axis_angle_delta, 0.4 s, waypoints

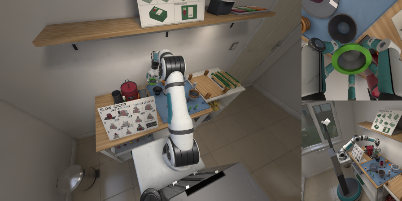R 718 -119 197, 1 8 -100, 17 98 8, 88, tips 0 -51 146, 50 -16 147, 31 43 146, -31 42 147, -50 -16 146. Base. Head -20 52. Camera 14 160 857, 58 -21 -79, -34 -94 0

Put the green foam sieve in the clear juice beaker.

position: 1.6 8.9 -0.8; rotation: 0.02 0.00 1.00 8.4; gripper: 8.7; thumb: 0.0 0.1 0.0; index: -0.1 0.0 0.0; middle: 0.0 -0.1 0.0; ring: 0.0 0.1 0.0; little: 0.1 0.0 0.0
base: 0.0 0.0 0.0
